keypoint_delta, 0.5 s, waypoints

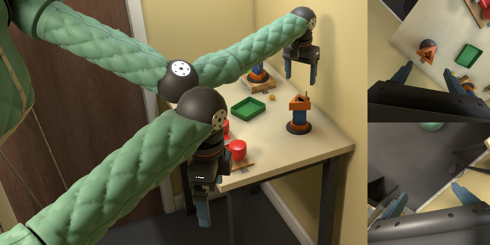R -21 685 707, 0 100 0, 24 0 97, 110. L 299 875 1443, 1 100 0, -78 0 62, 78. Base. Camera 1072, -6 57 82, 99 11 0

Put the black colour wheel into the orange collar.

R500500502501500499501500499 L464432622542501483456501519 B500500500
